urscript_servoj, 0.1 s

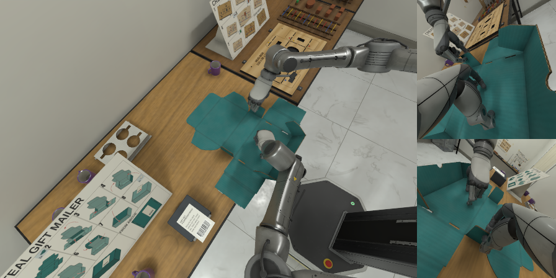R joints 47 34 -45 82 83 -69 -49, 660 -117 785, 0 0 -100, 2 100 0, 0, tips 18 42 122, 20 55 123, 7 47 71, -11 45 63. L joints 47 39 -81 109 26 -47 38, 549 18 743, 6 4 -100, -57 82 0, 38, tips 13 -13 128, 16 -88 130, 7 -47 80, -11 -43 71. Torso joints 720. Base. Camera 528 393 1548, 27 -31 -91, -81 -58 -4
servoj([0.8156, 0.5937, -0.7891, 1.4302, 1.4514, -1.2020, -0.8619]) # right
rq_move(255) # right
set_thumb([0.018, 0.042, 0.122]) # right
set_index([0.020, 0.055, 0.123]) # right
set_middle([0.007, 0.047, 0.071]) # right
set_ring([-0.011, 0.045, 0.063]) # right
servoj([0.8232, 0.6799, -1.4181, 1.8980, 0.4493, -0.8275, 0.6706]) # left
rq_move(161) # left
set_thumb([0.013, -0.013, 0.128]) # left
set_index([0.016, -0.088, 0.130]) # left
set_middle([0.007, -0.047, 0.080]) # left
set_ring([-0.011, -0.043, 0.071]) # left
set_torso([0.720])
set_base([0.000, 0.000, 0.0000])

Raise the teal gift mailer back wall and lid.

servoj([0.8068, 0.6082, -0.7918, 1.4727, 1.4345, -1.2007, -0.8343]) # right
set_thumb([0.020, 0.063, 0.112]) # right
set_index([0.024, 0.035, 0.110]) # right
set_middle([0.007, 0.048, 0.068]) # right
set_ring([-0.011, 0.045, 0.061]) # right
servoj([0.8086, 0.6734, -1.4212, 1.8793, 0.4378, -0.8155, 0.6703]) # left
rq_move(160) # left
set_thumb([0.013, -0.015, 0.129]) # left
set_index([0.016, -0.093, 0.131]) # left
set_base([0.000, 0.000, -0.0004])
